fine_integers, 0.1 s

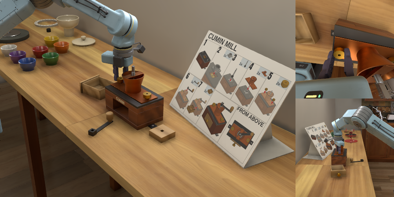R 559 -336 112, 1 0 -100, 44 -90 0, 25. Base. Camera -138 -1375 672, 54 71 -45, 79 -61 1
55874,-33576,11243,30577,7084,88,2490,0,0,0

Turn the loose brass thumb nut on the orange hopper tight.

55166,-33597,11044,31425,-933,-13,0,1,-4,0
